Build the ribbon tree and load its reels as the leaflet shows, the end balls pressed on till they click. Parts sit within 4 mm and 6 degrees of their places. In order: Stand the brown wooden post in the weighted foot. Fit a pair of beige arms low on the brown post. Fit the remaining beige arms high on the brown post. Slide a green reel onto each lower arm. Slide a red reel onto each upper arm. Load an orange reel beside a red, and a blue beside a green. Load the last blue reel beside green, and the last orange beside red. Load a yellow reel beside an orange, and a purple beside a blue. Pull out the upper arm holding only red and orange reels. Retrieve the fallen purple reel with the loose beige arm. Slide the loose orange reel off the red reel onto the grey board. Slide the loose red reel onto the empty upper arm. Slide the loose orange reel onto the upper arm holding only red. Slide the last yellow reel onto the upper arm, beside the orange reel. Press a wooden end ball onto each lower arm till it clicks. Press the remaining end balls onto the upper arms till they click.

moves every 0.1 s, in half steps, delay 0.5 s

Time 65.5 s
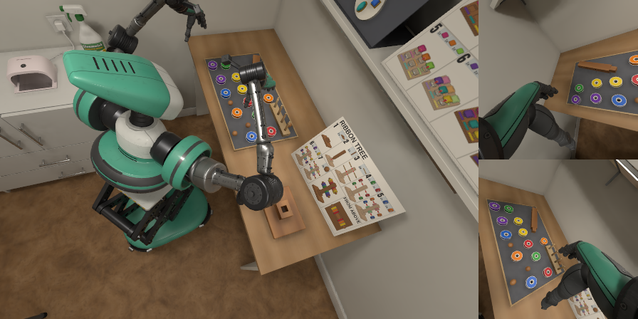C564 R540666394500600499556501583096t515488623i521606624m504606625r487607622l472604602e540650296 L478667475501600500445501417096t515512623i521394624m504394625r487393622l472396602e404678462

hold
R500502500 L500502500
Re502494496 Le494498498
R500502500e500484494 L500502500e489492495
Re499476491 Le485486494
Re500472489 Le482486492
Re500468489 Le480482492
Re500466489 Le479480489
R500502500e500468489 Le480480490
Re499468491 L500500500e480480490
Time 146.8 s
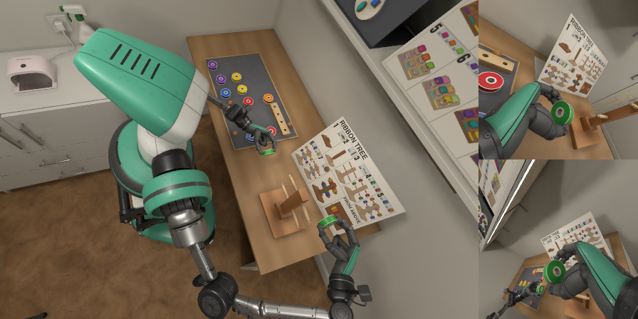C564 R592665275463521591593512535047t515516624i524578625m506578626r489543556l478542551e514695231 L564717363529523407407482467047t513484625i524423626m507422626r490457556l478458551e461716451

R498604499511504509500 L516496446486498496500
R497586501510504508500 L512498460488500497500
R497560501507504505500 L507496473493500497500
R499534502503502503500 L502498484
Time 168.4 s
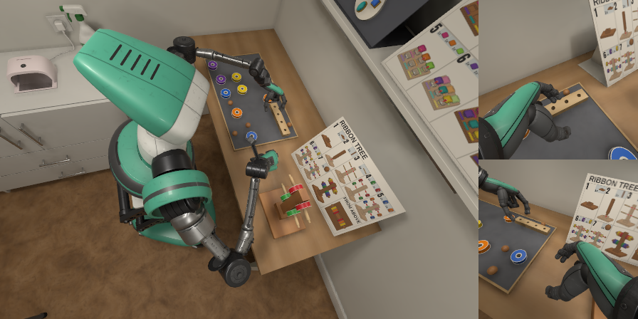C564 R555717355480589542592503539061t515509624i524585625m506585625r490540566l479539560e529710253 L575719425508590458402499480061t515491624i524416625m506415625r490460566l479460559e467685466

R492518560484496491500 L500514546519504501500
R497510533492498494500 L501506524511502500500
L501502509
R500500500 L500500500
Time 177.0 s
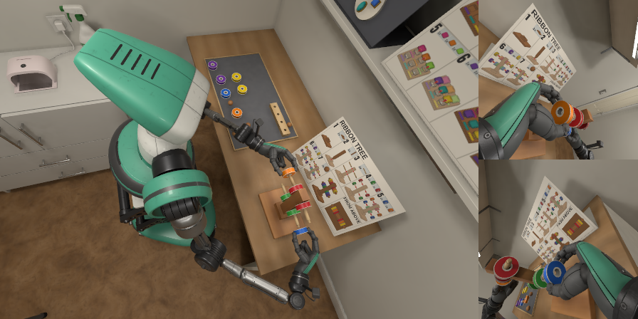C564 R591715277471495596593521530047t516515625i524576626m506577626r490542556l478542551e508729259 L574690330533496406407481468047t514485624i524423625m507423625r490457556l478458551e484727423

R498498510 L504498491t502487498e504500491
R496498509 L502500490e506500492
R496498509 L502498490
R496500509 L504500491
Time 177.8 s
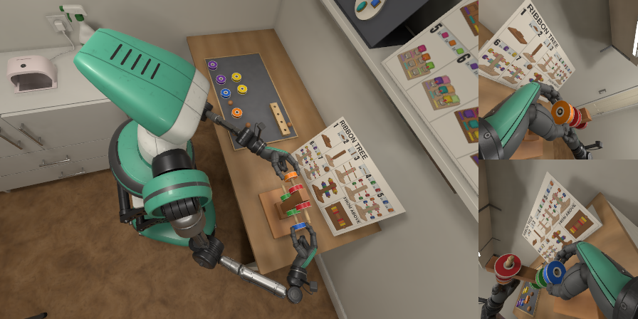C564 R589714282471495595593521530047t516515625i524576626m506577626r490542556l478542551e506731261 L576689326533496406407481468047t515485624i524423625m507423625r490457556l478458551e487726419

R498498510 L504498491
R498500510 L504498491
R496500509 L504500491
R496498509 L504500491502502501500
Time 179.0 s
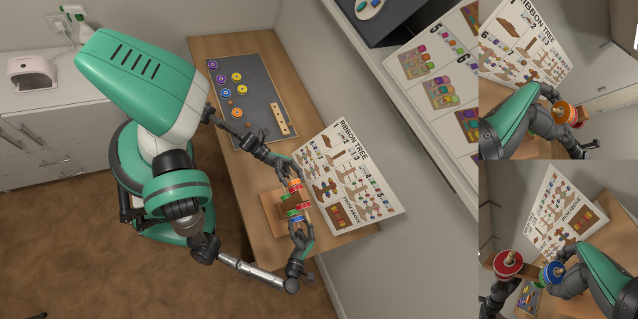C564 R588714288470495595593521530047t516515625i524576626m506577626r490542556l478542551e503733264 L579689319531497405407481470047t515485624i524423625m507423625r490457556l478458551e491725414

Rt500499500i500502500m500502500 L500500500t500501500i500498500m500498500
Rt500498500i500503500m500503500 Lt500501500i500497500m500497500
Rt500497500i500503500m500503500 Lt500502500i500497500m500497500
Rt500495500i500507500m500506500r500500503l500498503 Lt500504500i500495500m500495500r500502504l500501502
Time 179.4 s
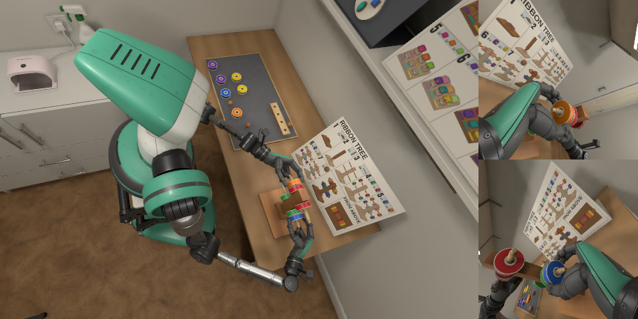C564 R587714290470495595593521530047t516514624i524576625m506577626r490542556l478542551e502734265 L579689319531496405407481470048t515485624i524422625m507422625r490457556l478458551e491725414

Rt499497500r500499504l500499503 Lr500501503l501503503
Rr500497504l501498506 Lr500502507l500502505
Ri500501500r500499505l501499503 Lr500501505l500501503
R501498498 L499498502r500500504
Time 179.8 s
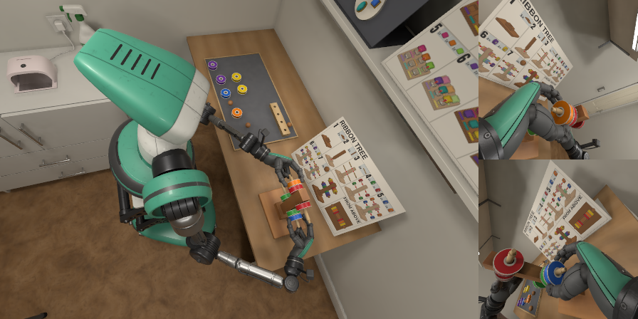C564 R587714290470495595593522530052t516512625i524579625m506580626r490542556l478542550e502733264 L578689319531496405406482470053t515487624i524420625m507420625r490457556l478458551e490726414

R505500483r500500504l500500502 L495500511r500500502l501500502
R511500463r500500502 L491500527r500500502
R516494442r500500502 L484502543e483496545
R516484431l500500502 L480502554503500499500r500501501l500500502
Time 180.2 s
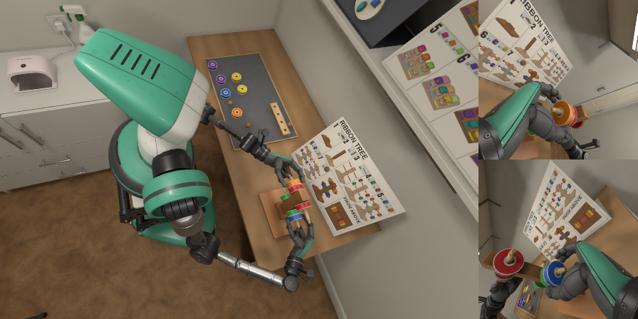C564 R587714290470495595593522530062t515508625i524585625m506585626r490540560l478540555e502733264 L579689319531496405406482470060t515491624i524416626m507416625r490459561l478461556e490726414

R488466445497498497500r500500501 L478506564507502499500
R454450466495496496500 L476510568511504500500r500500501
R422470474493496495500e446504478 L470512572518508499500
R404496480492496492500e418508474 L468516576524510499500
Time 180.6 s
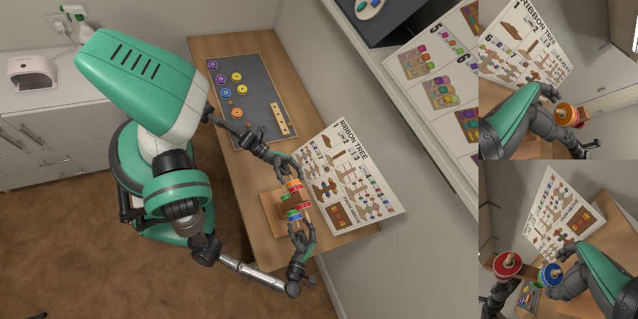C564 R589714284470495595593522530062t515508625i524585625m506585626r490540565l478540558e504732263 L577689323531496405406482470061t515491624i524416625m507416625r490459565l479461558e489726416

R399510503489494489500e402506476 L468518578527510498500
R406510534488490486500e408510497 L468520576529510499500
R424504568486490486500 L468520576529510499500
R445500592486490486500 L470520578529512499500e451412575
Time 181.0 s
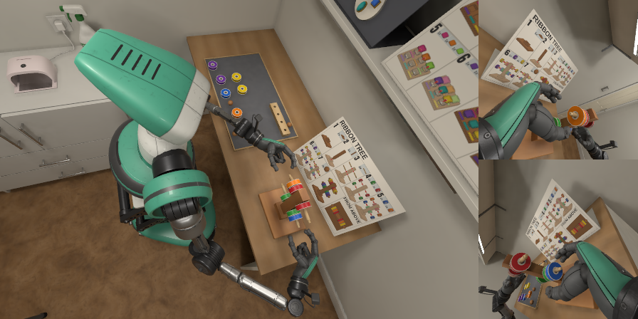C564 R584707273468498595593521531062t515508625i524585625m506585626r490540566l478540559e506728256 L572691337530502405406484470061t515491624i524416625m507416625r490460566l479461560e483723431

R459498604486490486500 L470520578529512499500e449410565
R466496607486490488500 L468518576529510499500e444418550
R468496608486490488500 L469520574529510499500e441428538
R468496608485492485500 L467520573529510499500
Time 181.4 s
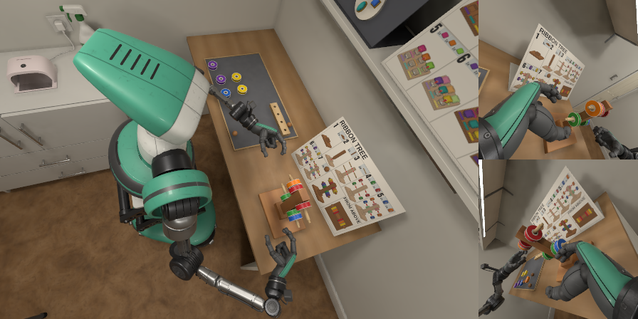C564 R563709276465509593593516534062t515508625i524585625m506585626r490540566l478540559e487730253 L564696354524521405404490474061t515491624i524416625m507416625r490460566l479461560e475709451

R468498608484492482500 L467520575529510499500
R472500610484490482500 L468518576529512499500
R475504611482488482500 L469518574529512499500
R480506611480488481500 L470520572527510498500
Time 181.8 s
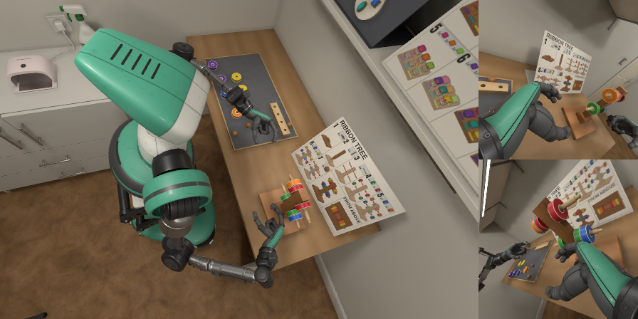C564 R554709298459522589591510539062t515508625i524585625m506585626r490540566l478540559e478734259 L557701370517541410402496480061t515491624i524416625m507416625r490460566l479461560e464692465

R483508610477488477500e540506504 L468520571527510498500
R484512610475488477500e553506507 L467520573529510499500
R485514613476488475500e567504511 L467520573529512499500
R485512613476486475500e578502520 L468520571529512499500
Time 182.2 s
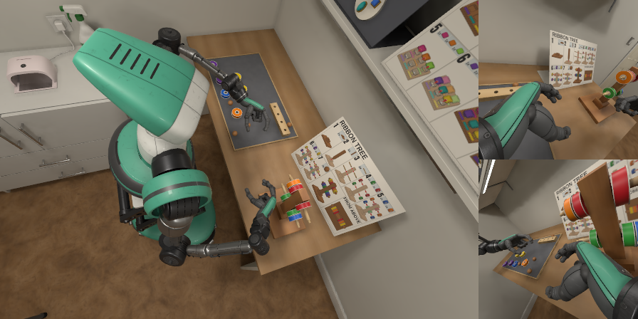C564 R547709322457538582589504545062t515508625i524585625m506585626r490540566l478540559e475735263 L550706387511559420401500486061t515491624i524416625m507416625r490460566l479461560e450680469

R486514611476486475500e587500536 L468522571529510499500
R486514611474488474500e589498552 L467520573529510499500
R485516613474488474500e586496568 L467522573529510499500
R485516613476486475500e580490583 L467522573529510499500
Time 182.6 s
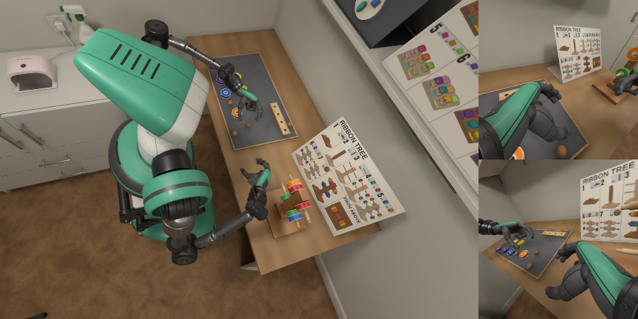C564 R543713345457558569584498554062t515508625i524585625m506585626r490540566l478540559e483736264 L542711404507574433400504493061t515491624i524416625m507416625r490460566l479461560e439673469

R485516613476486475500e570486592 L468522571528510501500
R483514614476486475500e575470590 L468520571527510498500
R483514614476486475500e592448581 L467522573527510498500
R483516614476486475500e597428579 L467522573529508499500
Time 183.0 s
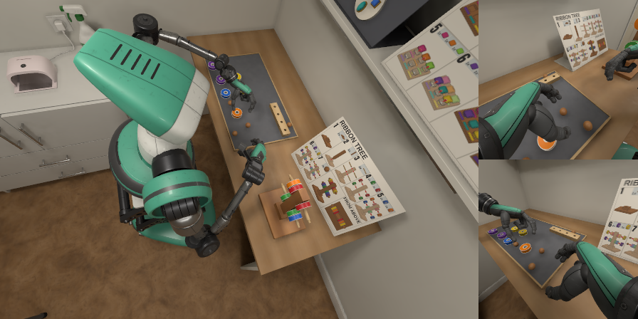C564 R540716366462575554578495563062t515508625i524585625m506585626r490540566l478540559e501736271 L536716418503585448400505501061t515491624i524416625m507416625r490460566l479461560e429667468

R484518612476486475500e575426592 L468522571529508499500
R484518610476486475500e540436608 L469520569529510499500
R483518608477488477500e525434608 L470520561524510499500
R485516600479488478500e525420595 L473518554520508500500
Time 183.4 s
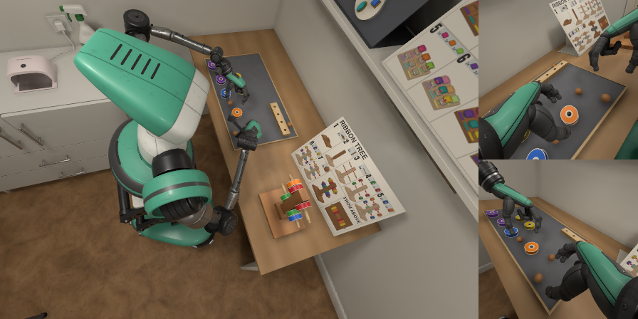C564 R536721392474591532568494573062t515508625i524585625m506585626r490540566l478540559e518732290 L528721437501595469401505510061t515491624i524416625m507416625r490460566l479461560e422662465

R488510575484490482500e521424569 L481512540515504500500
R495506548490494487500e512444544 L488506523511502500500
R499504523e507472520 L494502510
L499500502503500499500
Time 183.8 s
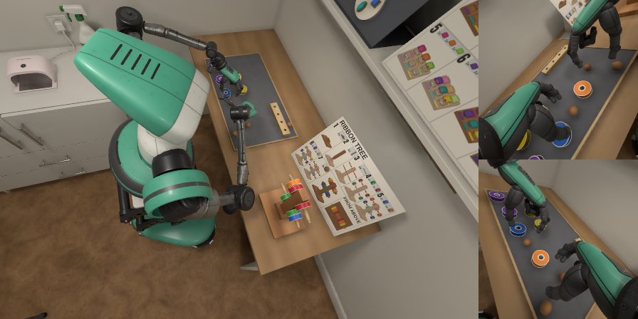C564 R533725415488599512558497581062t515508625i524585625m506585626r490540566l478540559e533718310 L521726453500599490402502518061t515491624i524416625m507416625r490460566l479461560e416659462

hold
hold
hold
hold
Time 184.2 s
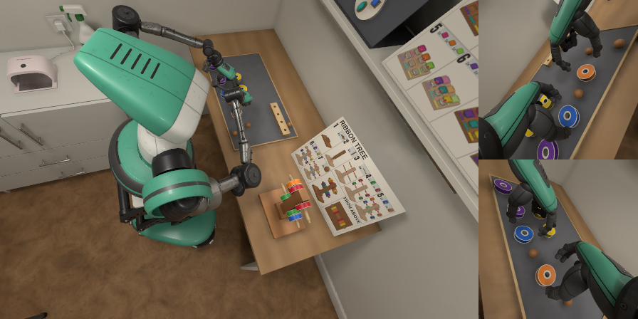C564 R531727429499600501553500585062t515508625i524585625m506585626r490540566l478540559e537703327 L517729461500600500402500521061t515491624i524416625m507416625r490460566l479461560e414657461

R501512498e506492496 L500510500
R501528498497500501500e512486492 L500522500
R503540499e512486492 L500532500
R503546499t500502500i500497500m500497500e510490491 L502536501t500497500i499503500m499503500
R501540498t500505500i500495500m500495500e509492493 L500532500t500495500i499505500m499505500
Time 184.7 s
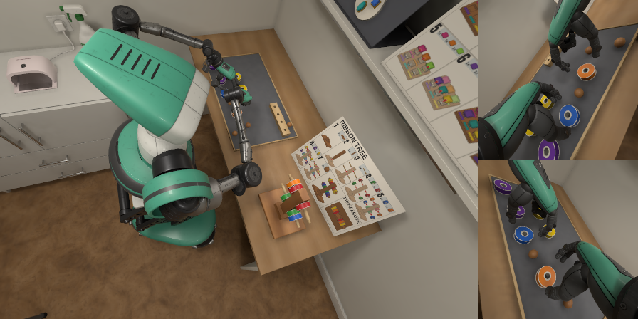C564 R531728429499600501553499585062t515508625i524585625m506585626r490540566l478540559e537702327 L517729461501600500402501521061t515491624i524416625m507416625r490460566l479461560e414657460

R500530500i500495500m500495500e506494496 L500524500t500495500i500505500m500505500
R498514499t500504500i500495500m500495500 Lt500496500i500505500m500505500
Rt500504500i500495500m500495500 Lt500496500i500505500m500505500
R500500500t500504500i500495500m500494500 Lt500501500i500505500m500505500
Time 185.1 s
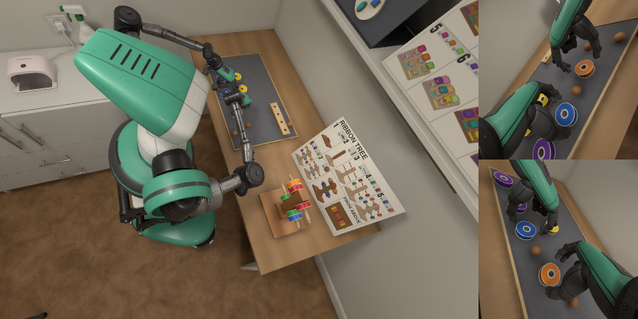C564 R531734429499600500553500585062t515508625i524585625m506585626r490540566l478540559e539700326 L517734461501600500402500521061t515491624i524416625m507416625r490460566l479461560e415658461

R500500500t500499500i500499500m500499500 Lt500497500i500501500m500501500
Rt500505500i499498500m500498499 Lt501491499i500502499m500501499r500500498l500500499
R500496500t501511498i499496499m500496498r500500497l501500498 Lt501485498i499503499m500503499r500500497l501500497
R500480500t501515498i499494499m500494498e507482503 L500488500i499506499m500505498r500500497
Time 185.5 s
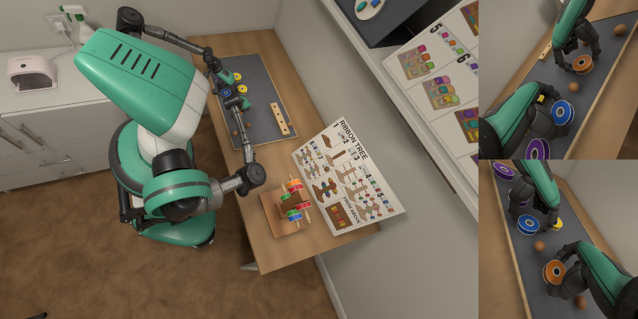C564 R531740429499600500553500585051t515513625i524579626m506579626r490540566l478540559e540699325 L517739461501600500402501521050t515486624i524422626m506422625r490460566l479461560e416659462

R500458500t501513498r500500497l501501497e507482503 L499476497t500487498i499508499m500507498r500500497l501499497
R501430498504502506500t500514498i500493499m500493498r500500497 L503462488497500501500r500500497
R502410496511506511500r500500497l500500498 L509456478493498501500m500507499r500500497l500500498
R505396493515508515500m500493499r500500497l500500498 L521464459485494500500r500500497l500500498
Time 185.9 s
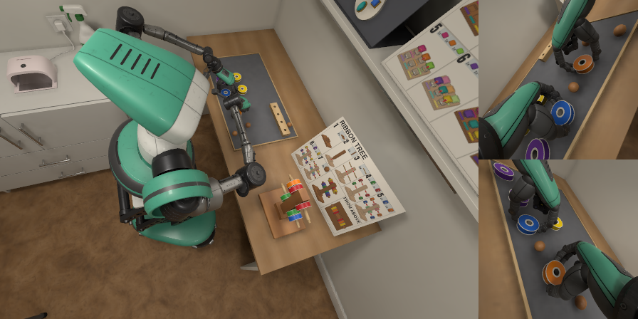C564 R531740429499600500553500585049t515513625i524577626m506577626r490540566l478540559e540699325 L517739461501600500402501521048t515485624i524422625m506423625r490460565l478461559e416659462

R506394485517510516500 L530474439476492501500
R512404460520512519500i499493499r500501497l500501498 L531480431473492502500r500499497l500499498
R515420433521512522500e526506433 L531482431473490502500
R521446409519512521500 L532482429473490502500
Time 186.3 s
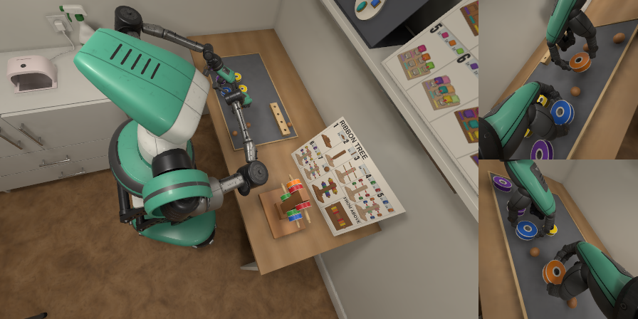C564 R532729429496600503554500584047t515515624i524577625m506577625r490540562l479540556e542696325 L518733459500600499402501520047t515485624i524423625m506423625r490460561l479460555e415658461

R522468394518512518500t501513498r499501498l500501498 L531480431473492502500t502487498r499499499l500499498
R522482390518512518500 L531480431473492502500
R523488388516510518500 L531482431474490500500
R523490388516508518500 L531482431474490500500r500499499
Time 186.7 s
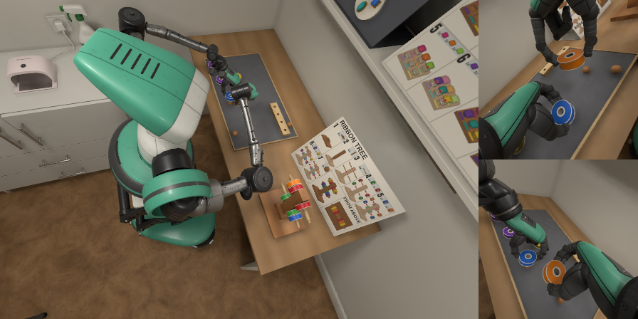C564 R533707424484597518561496579047t515515624i524577625m507577625r490541558l478541553e545694320 L524727446500598482401503514046t515484624i524423625m506424625r490459558l479460553e418660463

R521490387516510518500 L531482431473490502500
R521490387516510518500e458512368 L531482431473490502500
R523490388516510518500 L529482430474492500500
R523490388518508518500 L529482430472492499500
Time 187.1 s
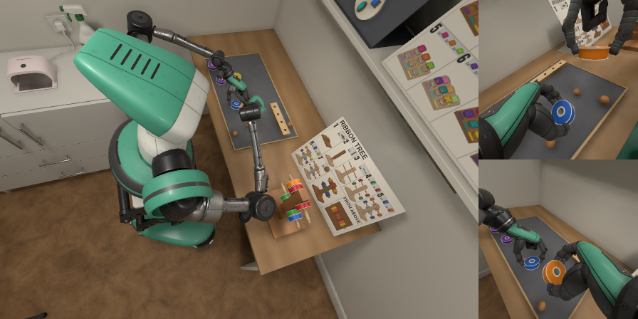C564 R538700402473590534569493572047t515515624i524577625m507577625r490542556l478542551e548700298 L531723430501593462400504507046t515484624i524423625m506424625r490458557l478459551e424664466

R520490389518508518500 L530484432473490502500
R519490397515508517500 L528484438476490501500
R518492406513508516500 L525486441478492500500
R516492414514508514500e413470423 L523488445478494500500e539518501
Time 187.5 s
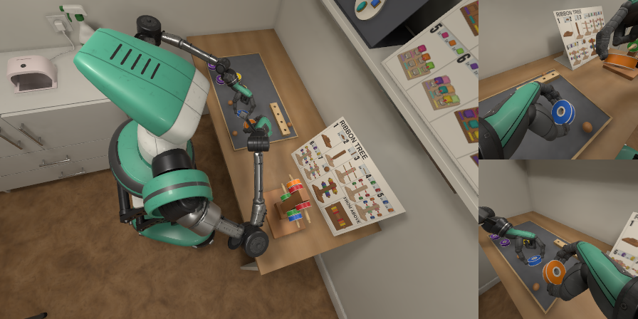C564 R543697378466581548575493565047t515515624i524577625m507577625r490542556l478542551e542706271 L538719414504583445400503499046t515484624i524423625m506424625r490458556l478458551e432669468

R516492420514506512500e415522465 L522488448480494500500
R516494420514506514500e421562497 L523486451482492501500
R521494409514508514500e422570511 L525486445480492502500
R523496397515510517500 L529486436476492501500t500487498
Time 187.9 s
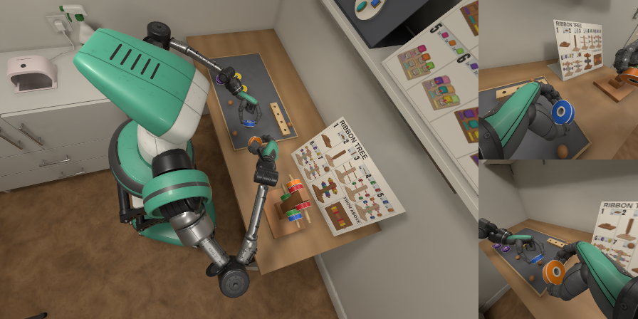C564 R547694356460570560580495559047t515515624i524577625m507577625r490542556l478542551e525701242 L545715399507571430400502492046t515484624i524423625m506424625r490457556l478458551e440675469

R526498390516510518500t502514498r500501500 L531484431474490500500
R529500389518508518500 L529484430473490502500
R531500389518508518500 L529484430473490502500
R533502390518510518500 L531486431473490502500
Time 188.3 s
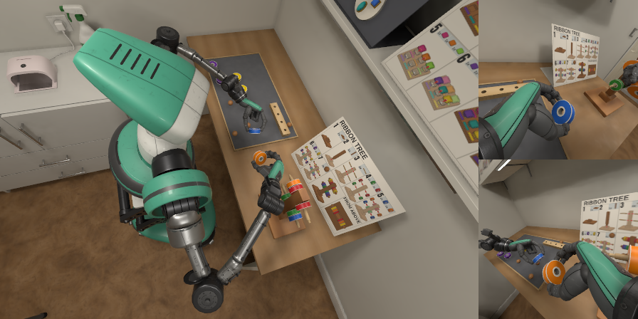C564 R550691338458559569584497554047t515515624i524577625m507577625r490542556l478542551e507704233 L550712388511560421401500487046t515484624i524423625m506424625r490457556l478458551e448679469

R533506388518510518500 L531490431471490501500
R533506388518510518500 L529496430471488501500
R536506392519510517500 L529504430473488502500
R540506393519510517500e508488490 L529510430474490500500
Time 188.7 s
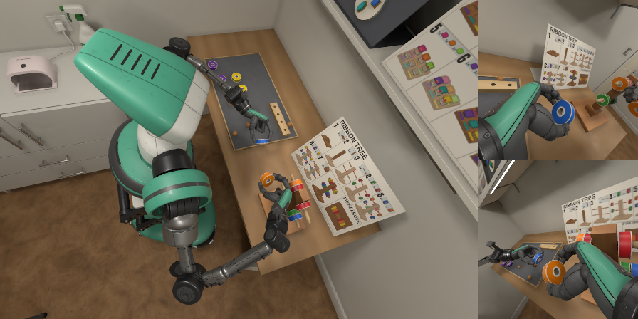C564 R556690315457544579588502547047t516515624i524577625m507577625r490543556l478542551e492716237 L557708372515544411402496481046t515484624i524423625m506424625r490457556l478458551e460688466

R554508406520510519500 L528518432474490500500
R573508424521512522500 L528526432473490502500
R588508454521512522500 L525530439475490503500
R593506485520512519500 L522530448480492500500
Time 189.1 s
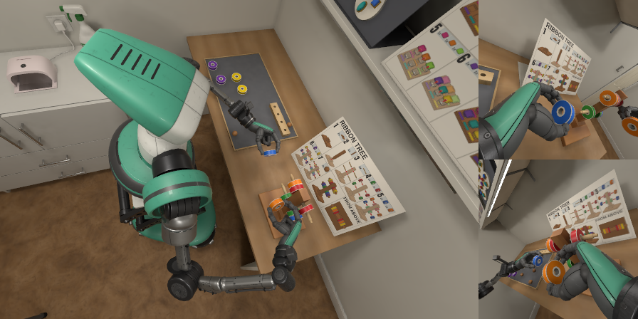C564 R564690292459527587591507540047t516515624i524577625m507577625r490543556l478542551e488719239 L564706356521525405403490476046t515484624i524423625m506424625r490457556l478458551e470705457

R578506504515510515500 L514524460485494500500e491536438
R554504510511508511500 L509516473489496500500
R529502508 L504508486494498500500
R511502505 L500502496497498501500
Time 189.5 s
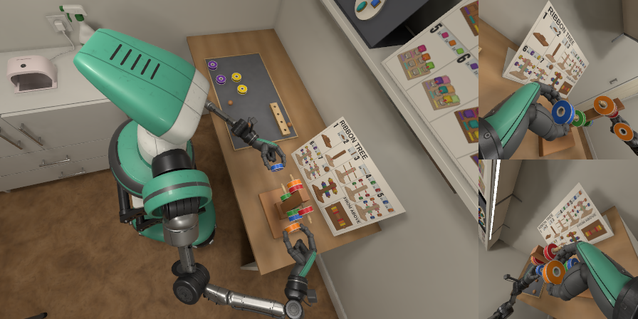C564 R577690274464508593593515535047t516515624i524577625m507577625r490543556l478542551e494716237 L571709342527506404405484472046t515484624i524423625m506424625r490457556l478458551e474723439

hold
L500500500
Rt500513498
hold
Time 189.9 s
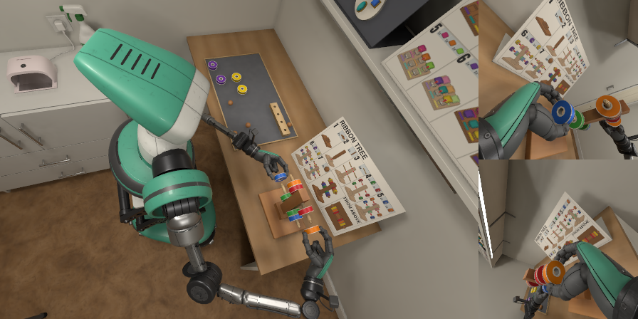C564 R592690274469495595593521531047t516515624i524577625m507577625r490543556l478542551e504712237 L574714334531496405406481470046t515484624i524423625m506424625r490457556l478458551e473731425

R500500500
hold
hold
R498498504 L499502497500498500500
R499498508500498500500 L498504495500496500500
